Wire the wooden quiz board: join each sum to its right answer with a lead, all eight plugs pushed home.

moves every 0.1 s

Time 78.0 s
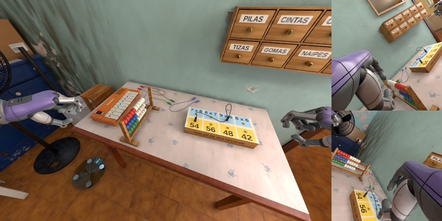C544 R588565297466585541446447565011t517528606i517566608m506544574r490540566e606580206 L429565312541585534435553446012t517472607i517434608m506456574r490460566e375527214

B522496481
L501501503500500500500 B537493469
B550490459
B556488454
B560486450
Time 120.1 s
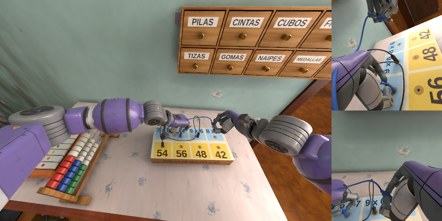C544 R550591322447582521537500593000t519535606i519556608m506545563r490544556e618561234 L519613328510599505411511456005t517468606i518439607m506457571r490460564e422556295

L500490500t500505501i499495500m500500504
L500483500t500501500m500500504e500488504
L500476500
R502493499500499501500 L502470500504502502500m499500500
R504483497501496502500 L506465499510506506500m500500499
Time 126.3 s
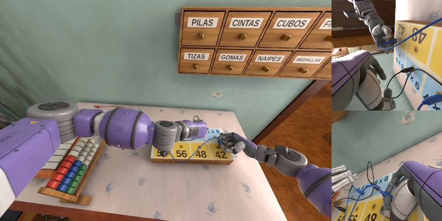C544 R558611313406533498504516599001t517535606i519555608m506546562r490544555e616569220 L533598329516555582402500520011t517472607i517434607m506457574r490460566e429555298

hold
hold
hold
R500500501504500502500
R499500501508500504500t502509497r500500501
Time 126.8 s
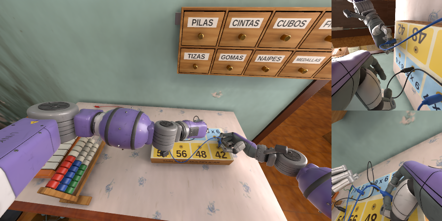C544 R558611313405532499504513599001t517535606i519555608m506546562r490544555e616569220 L533598329517555582402500520011t517472607i517434607m506457574r490460566e429555298

R499501500510500506500
R500500500510500506500
hold
R500500500502500501500
hold
hold
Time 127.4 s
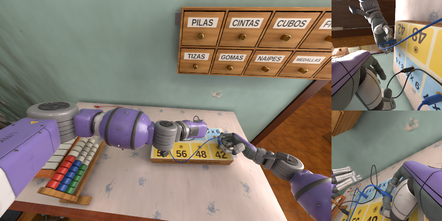C544 R558611313403526502503502600001t518534606i519555608m506546562r490544555e610577218 L533598329516555582402500520011t517472607i517434607m506457574r490460566e429555298

R498500500502500494500
R496500500504500490500e508489500
R497500500504500492500
R499500500501500497500
R500500500500500499500
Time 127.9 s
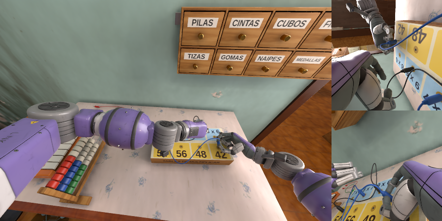C544 R557611313406535504503498600001t518534606i519555608m506546562r490544555e613574218 L533598329516555582402500520011t517472607i517434607m506457574r490460566e429555298

hold
hold
hold
R500501500
R500502500
R500503500
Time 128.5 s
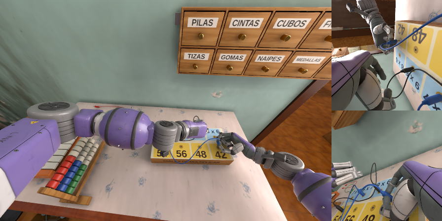C544 R557611313407535504503498600001t518534606i519555608m506546562r490544555e613574218 L533598329516555582402500520011t517472607i517434607m506457574r490460566e429555298

R500504500500500499500
R500505500
hold
hold
hold
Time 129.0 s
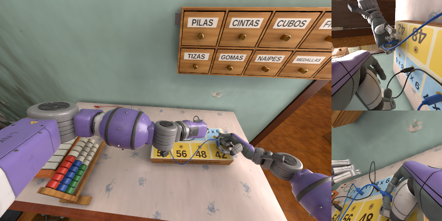C544 R557613313407536504503498600001t518534606i519555608m506546562r490544555e612575218 L533598329516555582402500520011t517472607i517434607m506457574r490460566e429555298

R502501500500500493500
R504503500499500485500
R505504500499500482500
R505505499499501482500t501511495
R505505499499501481500t500514493i503486489
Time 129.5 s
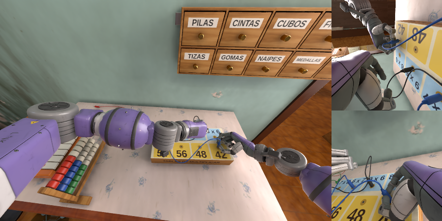C544 R559615314419559504503498600001t520534606i519556608m506546562r490544555e618565221 L533598329516555582402500520011t517472607i517434607m506457574r490460566e429555298

R506505499500500482500t500516492i504483487
R505505498500500489500t500519490i504481485
Rt500521488i505480484
Rt500523485i505478481
hold
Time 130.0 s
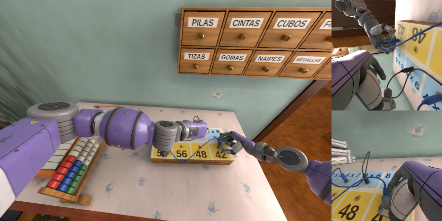C544 R561615314428569505503497600001t521534607i519556607m506546562r490544555e622556224 L533598329517555582402500520011t517472607i517434607m506457574r490460566e429555298

hold
R501502499t499518490i504482487
R500500500500500500500t499506497i501493496
Rt500499500i500501500
Rt500498500
R500499499500500495500t500498500i500502500e504487507
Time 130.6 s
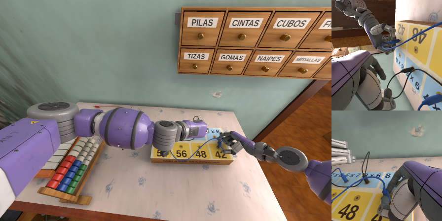C544 R561616314428569505503497600004t521533607i519557608m506546562r490544555e622556224 L533598329516555582402500520011t517472607i517434607m506457574r490460566e429555298

R499497499500501490500t500498500i500502500e506480509
R499495499500501487500t499495501i499506500m500499502r500499502
R499496499500501487500t498496500i499506500m500498506r500498505
R500496500501501486500t497499499i499504500m500498507r500497506e499505497
R499495499501501480500t498502499m500499507r500498507
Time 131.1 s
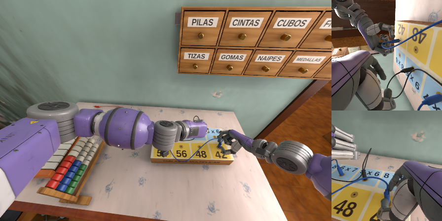C544 R561614313447585506504495600010t519529607i518563608m506543568r490541561e623551225 L533598329516555582402500520011t517472607i517434607m506457574r490460566e429555298

R499493499501502473500m500500506r500499505
R499491500502502471500t499501500r500500504
R499492500502502473500r500500502
R499494500502502475500m500500502
R499495499501501479500
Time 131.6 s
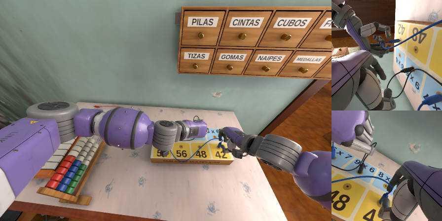C544 R562610313492599510504490599008t518530607i518564608m507543574r490540566e620559230 L533598329516555582402500520011t517472607i517434607m506457574r490460566e429555298

R500496499501501486500
hold
hold
hold
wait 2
R499501500
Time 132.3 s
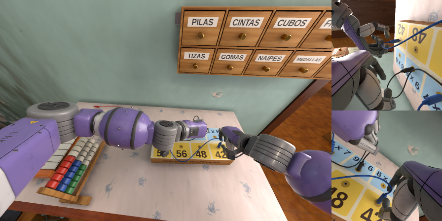C544 R562610313500599511504489599008t518530606i518564608m507543574r490540566e618562232 L533598329516555582402500520011t517472607i517434607m506457574r490460566e429555298

hold
hold
hold
R499500500499499500500
R498500501
hold
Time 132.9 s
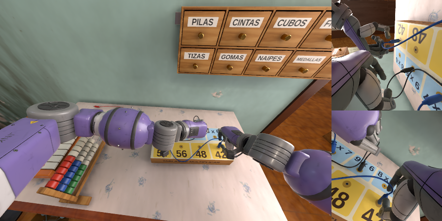C544 R561610313500600510503490599008t518530606i518564608m507543574r490540566e618563233 L533598329516555582402500520011t517472607i517434607m506457574r490460566e429555298

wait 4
R501499500
hold
hold
hold
R499500501t500505500i501495500
R499500501501501500500
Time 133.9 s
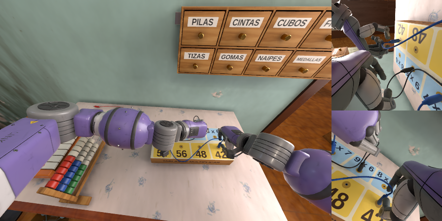C544 R562610313500599510503490599005t518532607i518561608m507543574r490540566e618563233 L533598329516555582402500520011t517472607i517434607m506457574r490460566e429555298

Ri501495500
R500501500t500502500i500495500
R500502500i500495500
R501504499t500502500i500495500
R501506499t500502500i501495500
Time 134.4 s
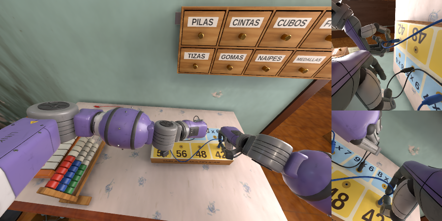C544 R562611313500599511504489599000t518536607i519554608m507543574r490540566e618563233 L533598329516555582402500520011t517472607i517434607m506457574r490460566e429555298

R501507499t500503500i500499500
R501510499t500502499i501496498m500500499
R501512499t501506496i501492495m500500497r500500497
R501514499t501509495i502489493
R501515498i502489494m500500497r500500497
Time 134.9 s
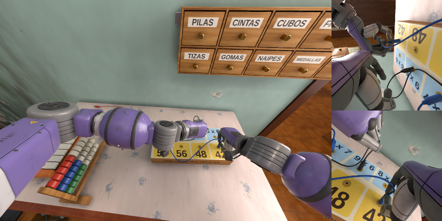C544 R562612313500599512504488599000t517536604i520555607m507543572r490540563e618564232 L533598329517555582402500520011t517472607i517434607m506457574r490460566e429555298

R501515498i502489495m500500497r500500497
Rm500500497
Rm500500497r500500497
hold
R500510498t502507498i501491497m500500498
R500507499t501502499i501497499m500500501r500500501
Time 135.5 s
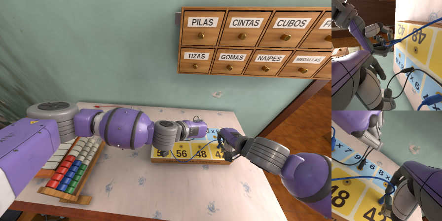C544 R562613313500599512504488599000t516536604i519555607m507543567r490541559e617564232 L533598329517555582402500520011t517472607i517434607m506457574r490460566e429555298

R500504500500500500500t500499500i500501500
R499502500t500498500
R499499500t500497501i500502501
R499494500t500497501i500503501
R500487500t500494502i499508501m500500501r500500501
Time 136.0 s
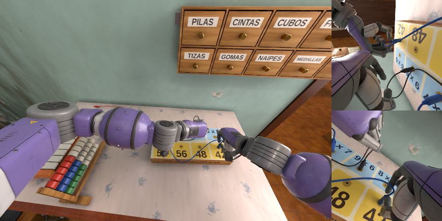C544 R562611313500599512504488599002t516533605i520558607m507543569r490541560e617564232 L533598329516555582402500520011t517472607i517434607m506457574r490460566e429555298

R500480500i498508500m500500503r500500503
R500473502t501496501m500500504r500500504 L498498500499499500500
R501463510503496500500i499503500m500500504r500500504 L488484502494495498500e491485501
R502456520505491500500 L477469503488490495500e480473501
R502449530507488500500 L465460504483487492500e468470495
